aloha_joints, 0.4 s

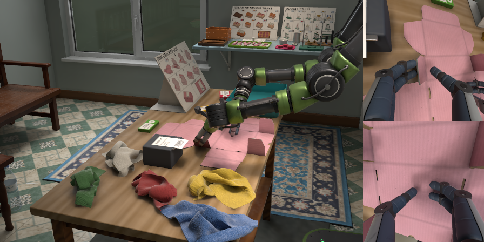R joints -3 16 66 55 -77 80, 551 -71 802, 17 23 -96, 1 -97 -23, 24, tips 0 -22 145, 12 21 146, -12 17 144. L joints 1 29 44 68 -78 41, 652 79 837, 46 -43 -78, -34 -89 29, 26, tips 0 22 145, 12 -22 147, -12 -21 147. Torso joints 668. Base. Camera 409 1473 1466, 21 -91 -37, -98 -22 -2
[0.025, 0.503, 0.768, 1.185, -1.353, 0.722, 0.21, 0.000, 0.022, 0.145, 0.012, -0.022, 0.147, -0.012, -0.021, 0.147, -0.057, 0.271, 1.159, 0.954, -1.340, 1.405, 0.19, 0.000, -0.022, 0.145, 0.012, 0.021, 0.146, -0.012, 0.017, 0.144, 0.668, 0.000, 0.000, 0.000]

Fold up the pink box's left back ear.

[-0.085, 0.505, 0.846, 1.110, -1.294, 0.931, 0.29, 0.000, 0.027, 0.145, 0.012, -0.028, 0.146, -0.012, -0.026, 0.147, -0.054, 0.271, 1.145, 0.973, -1.320, 1.362, 0.34, 0.000, -0.022, 0.145, 0.012, 0.024, 0.148, -0.012, 0.053, 0.150, 0.667, 0.000, 0.000, 0.000]
